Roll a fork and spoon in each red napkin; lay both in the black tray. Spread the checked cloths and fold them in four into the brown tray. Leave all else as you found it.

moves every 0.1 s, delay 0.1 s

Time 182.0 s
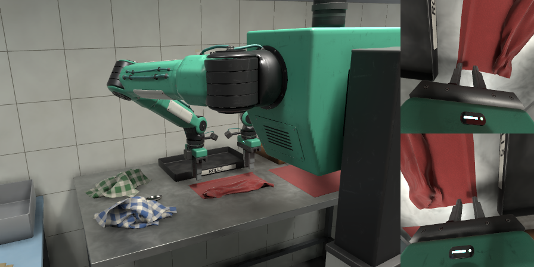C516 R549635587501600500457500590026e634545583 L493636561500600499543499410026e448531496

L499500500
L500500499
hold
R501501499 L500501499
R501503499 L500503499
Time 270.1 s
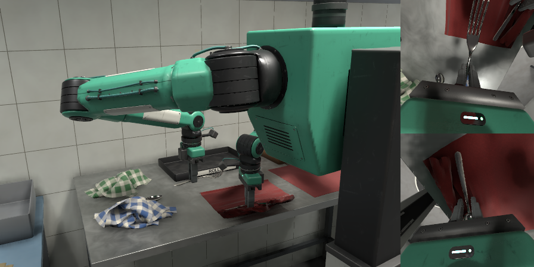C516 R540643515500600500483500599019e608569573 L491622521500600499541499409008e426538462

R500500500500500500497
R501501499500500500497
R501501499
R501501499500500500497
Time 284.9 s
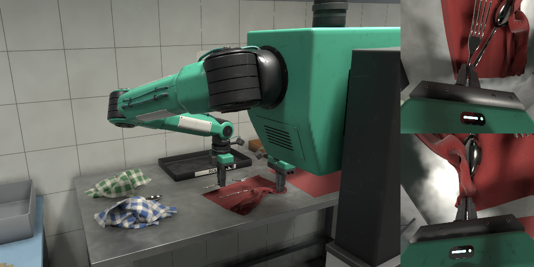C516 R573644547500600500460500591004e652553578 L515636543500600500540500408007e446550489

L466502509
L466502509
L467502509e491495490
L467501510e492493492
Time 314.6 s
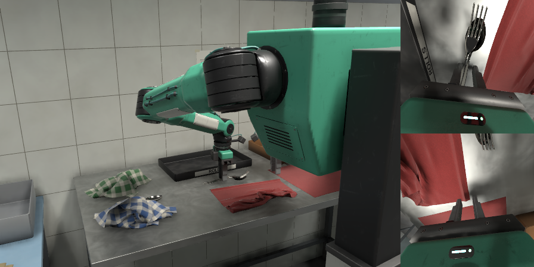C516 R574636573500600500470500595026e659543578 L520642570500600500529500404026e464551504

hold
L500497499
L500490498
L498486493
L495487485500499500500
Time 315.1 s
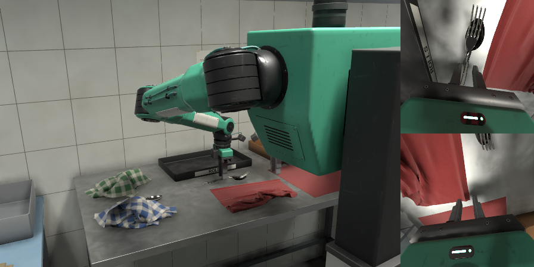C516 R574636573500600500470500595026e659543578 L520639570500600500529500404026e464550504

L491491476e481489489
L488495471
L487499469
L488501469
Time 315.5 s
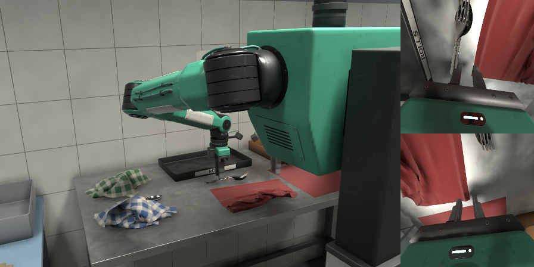C516 R574636573500600500470500595026e659543578 L516635560500600500530500405026e456546500

L490502474
L494506483
L497507492
hold
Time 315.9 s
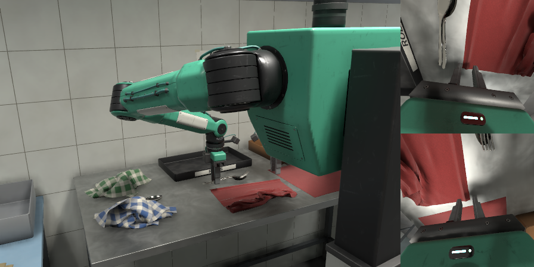C516 R574636573500600500470500595026e659543578 L512637551500600500530500405026e448546493

hold
L501501499
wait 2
R500503499 L500503499500499500500
R500507498 L500506499
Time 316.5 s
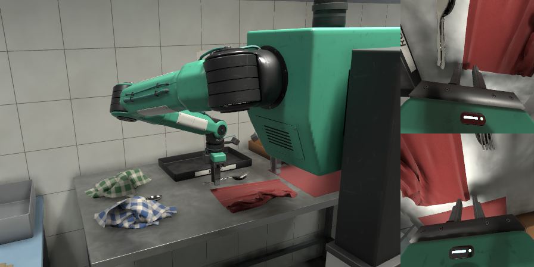C516 R574636573500600500470500595026e658543578 L512637551500600500530500405026e448546493

R501510497 L500509499
R501512497 L500511499
R501514497 L500512499
R501514497 L500512499
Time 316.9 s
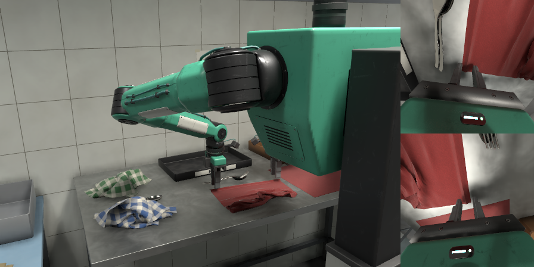C516 R574640572500600500470500595026e658545578 L512641551500600500531500405026e449548493

R501511498 L500510499
R500508498 L500507499
R500504498
hold
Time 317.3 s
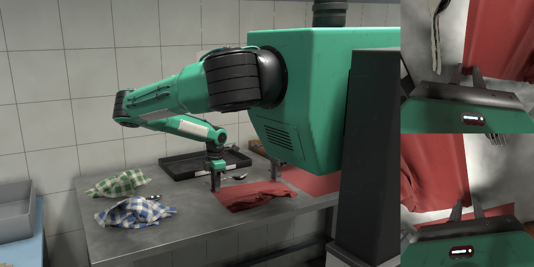C516 R574644572500600500470500595026e657548578 L512645551500600500531500405026e450551493

L500502500
hold
R500502499500500500497 L500502499500500500497
L500502499500500500496
R500502499500500500497
L499502499500500500497
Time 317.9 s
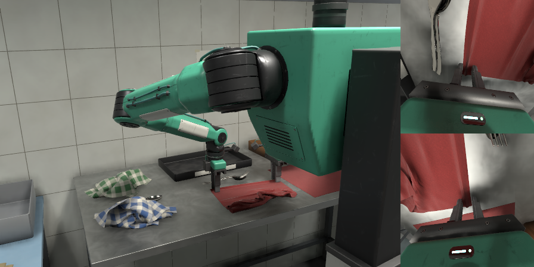C516 R575644572500600500470500595023e657548578 L512645551500600500531500405022e450551493

R500502500501500500497 Le500497501
L500502499500500500497
R500502500500500500497
L500502499500500500497
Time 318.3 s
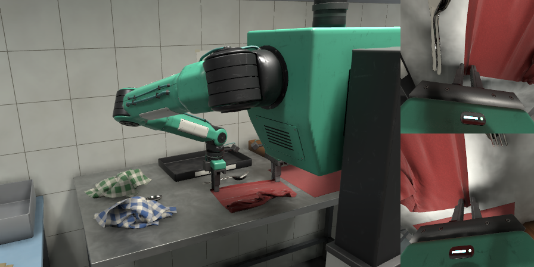C516 R574644572500600500470500595017e657548578 L512645551500600500530500405016e450550494

R500502499500500500497
L500502499500500500497
R500502499501500500497
L500502499500500500497
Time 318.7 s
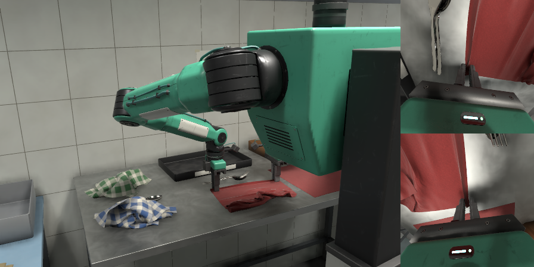C516 R574644572500600500470500595011e657548578 L512645551500600500530500405010e450550494

R500502499500500500500
L500502499500500500497
hold
hold
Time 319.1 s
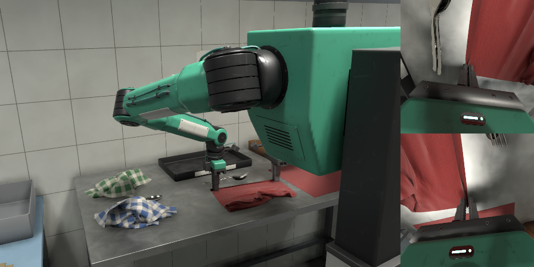C516 R574644572500600500470500595008e656548578 L512645551500600500530500405002e450550494

hold
hold
L500502499500500500508
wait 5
R500502499500500500497 L500502499500500500505
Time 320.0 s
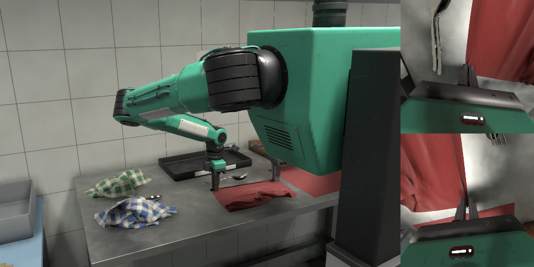C516 R574644572500600500470500595008e656548578 L512645551500600500530500405002e450550494

hold
hold
R501504500500500500497
hold
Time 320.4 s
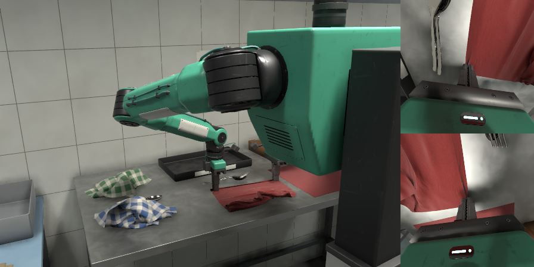C516 R574644572500600500470500595002e656548578 L512645551500600500530500405002e450550494

hold
R502494498500500500505 L500493498
R502483497 L500482496500499500500
R501469495501499500500e506482502 L500469495
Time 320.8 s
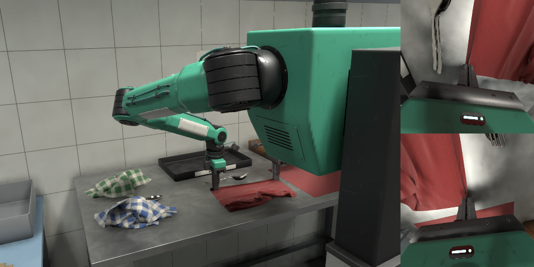C516 R575643572500600500470500595002e657547578 L512644551500600500530500405002e450549493

R502460493 L500460493501499500500
R502457492501499500500 L500457492502499501500
R501456491502500500500 L500456492502500501500e489471495
R501456492503500500500 L500456492502501501500
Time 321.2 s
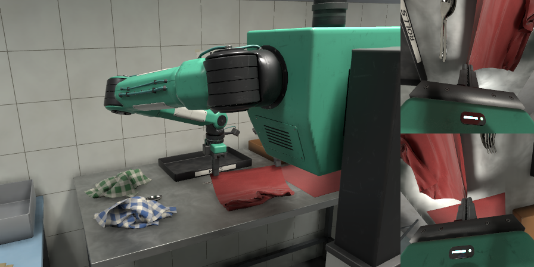C516 R575625569499600501469498595002e661540578 L512625548500600502532502405002e445541491

R501457492503500501500 L499457492502501501500
R501457492503501501500e505480499 L500457492503500501500
R501457491503501500500e504479500 L499457492503500502500
R501457491503501500500e501480500 L499456492503501502500
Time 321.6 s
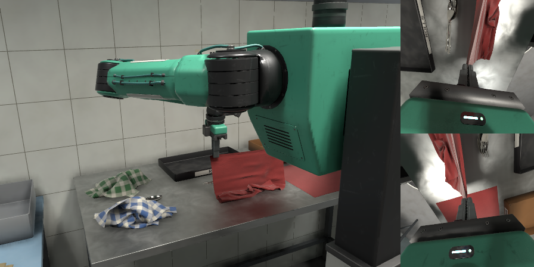C516 R575605565498600506470494595002e665532578 L512606545498600506531507405002e441529488

R500458491503500500500e501481501 L498458492502501501500
R498458492503500501500 L496458492502500501500
R497457493503500501500 L495457493503500501500
R496457493503501500500 L495457493503500501500
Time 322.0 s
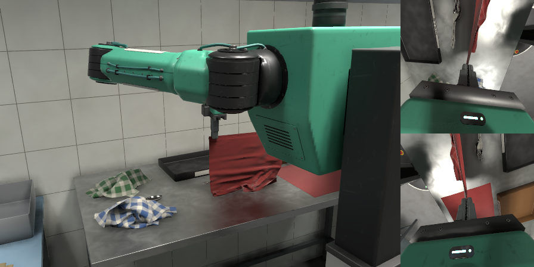C516 R574586562496599510470489595002e665523578 L511587543497599510530511405002e438518484

R496457492503501500500e491476501 L494457492502500502500
R495457492503500500500e492475501 L493457493502500502500e496472487
R496459493503500500500e493478501 L494459493503500501500
R497465494e493480500 L495465494503500501500
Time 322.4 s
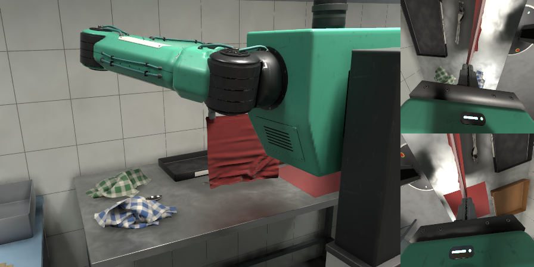C516 R572567559495599515471485594002e663514578 L509568540496599515530515406002e436508479

R498477495501500500500 L496476495
R499488498501500500500 L498488498500500501500
hold
hold
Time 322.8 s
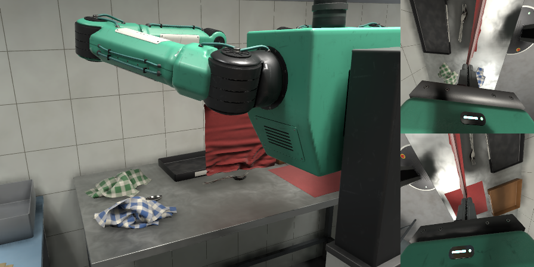C516 R571558558495598516471483594002e661508578 L508559539495598517529517406002e435501475

L499501499
hold
hold
hold
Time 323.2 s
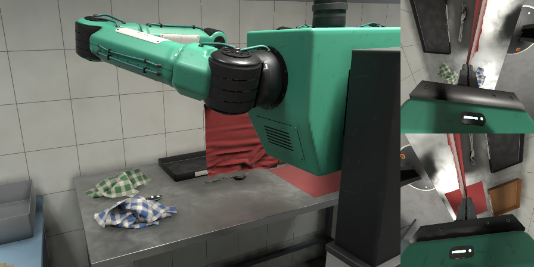C516 R571558558495598516471483594002e661508578 L508558539495598517529517406002e435501475

hold
hold
hold
hold
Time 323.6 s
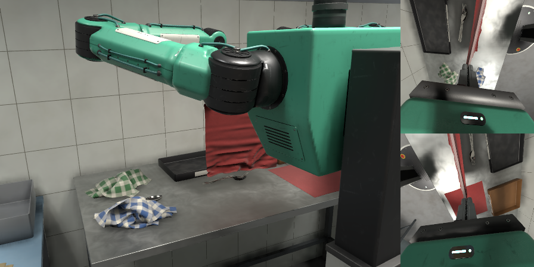C516 R571558558495598516471483594002e661508578 L508558539495598517529517406002e435501475

hold
hold
hold
hold
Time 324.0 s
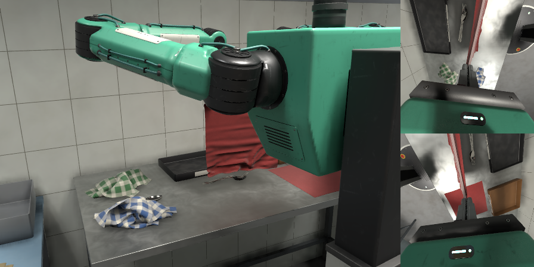C516 R571558558495598516471483594002e661508578 L508558539495598517529517406002e435501475

hold
R501506495 L500506494
R501510489499500499500 L500510488499500500500
R502515481498500499500 L500515481498500500500
R502519476497500499500 L500520476497500500500
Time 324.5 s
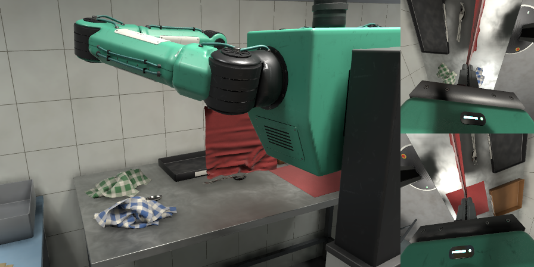C516 R571560555495599515471484594002e660508578 L508561536496599516529517406002e434502474

R502521475497500499500 L501522474497500499500
R502522475497500498500 L501521474497500499500
R502522475497500498500 L500521475496500500500
R502522477497500498500 L500522477496500500500
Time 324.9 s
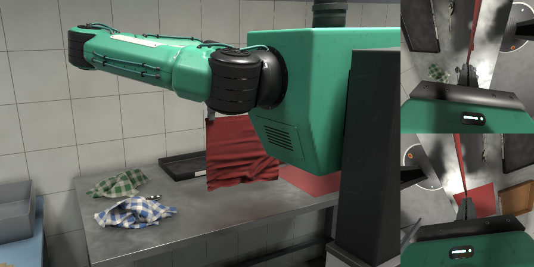C516 R571569544496599511471488595002e656512580 L508569525497599512529512405002e431507471

R501523484496500499500 L499524485496500499500
R499525493496500499500 L497526493496500499500
R496527502495500498500e497514502 L495527502495500499500e501512504
R494529509495500498500e498513501 L493528509495500499500
